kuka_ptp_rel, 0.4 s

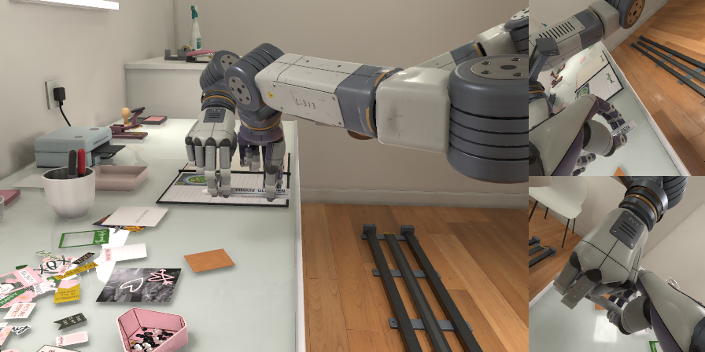R joints 59 20 -35 61 82 -83 -57, 660 -106 98, 1 18 -98, 18 97 17, 10, tips 16 33 124, 24 59 125, 5 58 125, -10 43 56, -22 41 51. L joints 78 8 -79 64 102 -67 -49, 578 -94 97, 0 0 -100, 13 99 0, 11, tips 16 -34 125, 25 -60 125, 8 -60 125, -10 -43 56, -22 -42 51. Torso joints 584. Camera 654 668 351, -8 -95 -29, -100 8 1

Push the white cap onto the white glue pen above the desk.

R: PTP_REL {A1 0.20, A2 -0.17, A3 -0.01, A4 -0.65, A5 -0.01, A6 0.02, A7 -0.40}
R: GRIP(0.0)
L: PTP_REL {A1 0.00, A2 -0.02, A3 0.01, A4 0.04, A5 0.01, A6 -0.08, A7 -0.25}
L: GRIP(0.0)
